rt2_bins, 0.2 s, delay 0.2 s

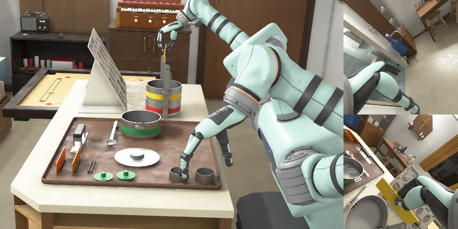R 456 -639 257, 12 1 -99, 99 9 12, 0, tips 11 34 104, 17 44 105, 3 42 104. L 386 428 268, 0 0 -100, -87 -50 0, 81, tips 13 10 103, 18 -89 104, 3 -90 105. Base. Camera 480 1230 640, -3 -94 -33, -100 2 5

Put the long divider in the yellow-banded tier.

0 128 128 104 128 128 128 255 128 128 128 128 128 128 128 128 128 128 128 128 128 128 128 0 128 128 128 128 128 128 128 128 128 128 128 128
